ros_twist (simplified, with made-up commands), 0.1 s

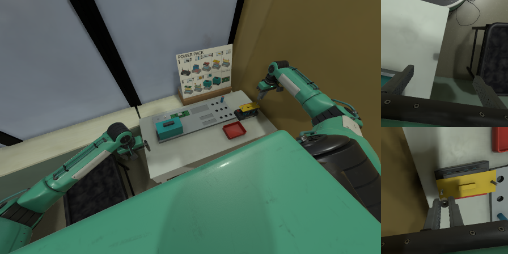R 507 -715 897, 0 -1 -100, 9 100 -1, 15. L 473 122 845, 0 0 -100, 0 100 0, 110. Base. Camera 119 -31 1494, 50 -23 -83, -41 -91 0

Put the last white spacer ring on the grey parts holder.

right_twist: {linear: {x: 0.072, y: 0.219, z: 0.049}, angular: {x: 0.01, y: 0.00, z: 0.04}}
right_gripper: {position: 0.000}
left_twist: {linear: {x: 0.000, y: 0.000, z: 0.000}, angular: {x: 0.00, y: 0.00, z: 0.00}}
left_gripper: {position: 0.110}
cmd_vel: {linear: {x: 0.000, y: 0.000}, angular: {z: 0.00}}
